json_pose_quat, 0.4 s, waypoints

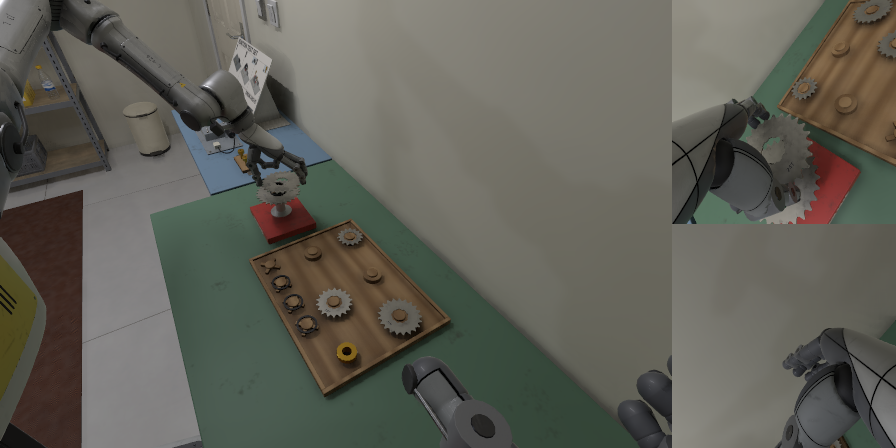R 535 -233 508, 14 99 -3, 94 -14 -31, 104, tips 9 -10 133, 25 112 135, 7 113 135, -11 113 131. L 431 521 150, -22 3 -98, -96 17 22, 90, tips 17 -39 134, 26 -146 109, 6 -145 111, -11 -33 84. Base. Camera 428 -276 654, 17 75 -64, 97 -25 -3
{"right": {"position": [0.535, -0.233, 0.508], "rotation": [0.534, -0.608, -0.380, -0.448], "gripper": 0.104, "thumb": [0.009, -0.010, 0.133], "index": [0.025, 0.112, 0.135], "middle": [0.007, 0.113, 0.135], "ring": [-0.011, 0.113, 0.131]}, "left": {"position": [0.431, 0.521, 0.150], "rotation": [0.073, 0.638, -0.762, -0.082], "gripper": 0.090, "thumb": [0.017, -0.039, 0.134], "index": [0.026, -0.146, 0.109], "middle": [0.006, -0.145, 0.111], "ring": [-0.011, -0.033, 0.084]}, "base": [0.000, 0.000, 0.000]}

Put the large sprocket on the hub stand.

{"right": {"position": [0.535, -0.232, 0.508]}, "left": {"position": [0.421, 0.547, 0.133], "rotation": [0.076, 0.656, -0.746, -0.084], "gripper": 0.076, "thumb": [0.019, -0.050, 0.131], "index": [0.025, -0.143, 0.111], "middle": [0.007, -0.143, 0.112], "ring": [-0.011, -0.033, 0.085]}}
